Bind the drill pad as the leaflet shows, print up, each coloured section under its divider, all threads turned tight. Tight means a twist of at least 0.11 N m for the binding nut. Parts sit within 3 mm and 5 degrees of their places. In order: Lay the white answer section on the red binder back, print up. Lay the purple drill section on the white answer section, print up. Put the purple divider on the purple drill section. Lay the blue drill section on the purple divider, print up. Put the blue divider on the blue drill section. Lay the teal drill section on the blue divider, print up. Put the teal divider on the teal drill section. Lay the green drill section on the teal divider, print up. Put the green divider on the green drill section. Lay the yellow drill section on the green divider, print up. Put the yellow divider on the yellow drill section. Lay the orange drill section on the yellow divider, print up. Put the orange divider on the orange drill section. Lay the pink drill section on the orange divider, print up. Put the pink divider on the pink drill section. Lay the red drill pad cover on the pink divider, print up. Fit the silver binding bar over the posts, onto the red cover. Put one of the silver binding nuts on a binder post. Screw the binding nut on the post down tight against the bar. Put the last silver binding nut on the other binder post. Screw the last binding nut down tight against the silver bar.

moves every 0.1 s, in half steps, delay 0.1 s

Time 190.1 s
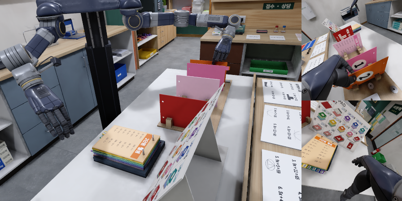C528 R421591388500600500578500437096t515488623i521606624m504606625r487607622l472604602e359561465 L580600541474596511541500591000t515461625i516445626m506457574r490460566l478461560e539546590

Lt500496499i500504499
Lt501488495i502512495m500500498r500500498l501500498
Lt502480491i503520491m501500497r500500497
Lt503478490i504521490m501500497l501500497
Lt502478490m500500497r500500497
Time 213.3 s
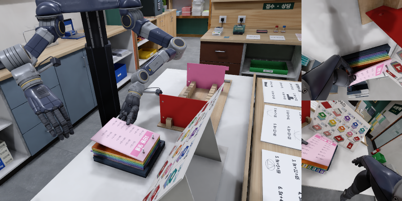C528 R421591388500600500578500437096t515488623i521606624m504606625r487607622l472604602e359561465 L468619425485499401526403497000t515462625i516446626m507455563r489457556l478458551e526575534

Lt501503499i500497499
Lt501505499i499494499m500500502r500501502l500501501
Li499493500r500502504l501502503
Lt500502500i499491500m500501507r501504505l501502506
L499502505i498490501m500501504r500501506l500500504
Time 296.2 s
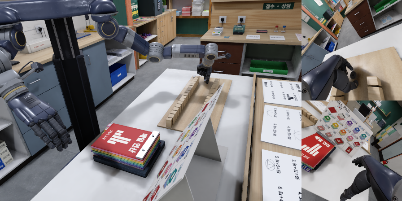C528 R423587370500600499591500458096t515488623i521606624m504606625r487607622l472604602e338572412 L573632552500600500503500400021t515478624i515428626m506457574r490460566l478461560e498582543

hold
hold
hold
Lt501495500i500505500
hold
Lt500495500i499506500
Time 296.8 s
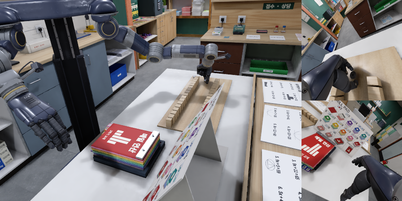C528 R423587370500600499591500458096t515488623i521606624m504606625r487607622l472604602e338572412 L573632552500600500503500400016t515475624i516431626m506457574r490460566l478461560e497582543

Lt500496500i500506500
Lt500496500i500506500
Lt500496500
Lt500496499i500505499
Lt500491498i501510497m500500497r500500498l501500498
Lt501486496i502515495r500500497
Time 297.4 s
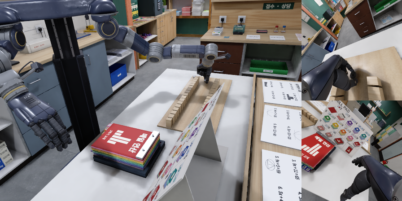C528 R423587370500600499591500458096t515488623i521606624m504606625r487607622l472604602e338572412 L573632552500600500503500400010t515472625i515436626m506457574r490459566l479461559e497582543

Lm500500497l501500497
Lt502484495i503515495m500500497r500500497
L498496501m500500497r500500497l501500498
L498488501m500500497r500500497l500500498
L497478499t501485496m500500497r500500497l500500498
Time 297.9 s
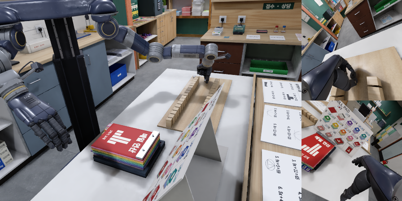C528 R423587370500600499591500458096t515488623i521606624m504606625r487607622l472604602e338572412 L573631552500600500503500400010t515471624i516437626m506456569r490460561l479461555e498582543

L497468502500502500500
L497458502500508500500m500500497r500499497l500499498
L497450499498514501500
L498446497498520501500t502485496i501515495m500500497l500499498e495490524
L496444489500530500500m500499498r499499498e492492526
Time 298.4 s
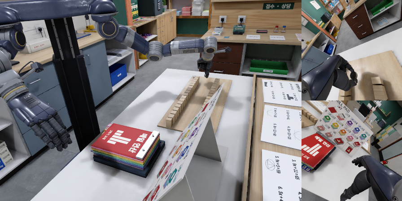C528 R423587370500600499591500458096t515488623i521606624m504606625r487607622l472604602e338572412 L573620551500600500494499400010t515471624i516437626m506456564r491459558l479460552e497580547

L494444474499538498500e488498523
L490448455497544499500m500499499r499499499l500499499
L488450435498552501500
L484456414498556501500
L481462393498556501500e503502494
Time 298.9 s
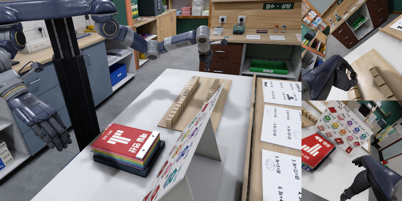C528 R423587370500600499591500458096t515488623i521606624m504606625r487607622l472604602e339572412 L571606537499600499451498413010t516472624i515437625m506455563r490458556l478458551e494581552

L478472376498558501500e510500485
L475480366498558501500e512502477
L468488363498558501500e513504471
L466494363497558499500e514504469
L462496365497558499500e513504467
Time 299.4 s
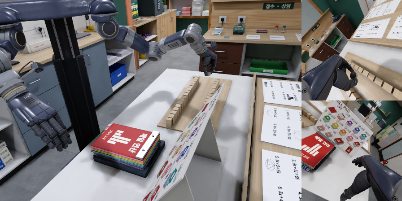C528 R423587370500600499591500458096t515488623i521606624m504606625r487607622l472604602e339572412 L564602501498600499413498451010t516472624i515437625m506455563r490458556l478458551e497582545

L457498368498558501500e514502464
L452498371498560501500e515500463
L447498371497560499500e514498461
L442496374497560499500e513498460
L435498378499560498500e514496457
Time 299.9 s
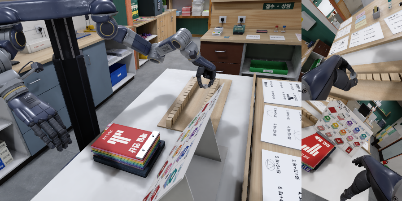C528 R423587370500600499591500458096t515488623i521606624m504606625r487607622l472604602e339572412 L550602465497600499400497505010t516472624i515437625m506455563r490458556l478458551e501581535

L431498383499560498500e514494457
L427498383497560499500e515492454
L421498386497560499500e514490450
L415498390499560498500e511490445
L411498392499560498500e509490441
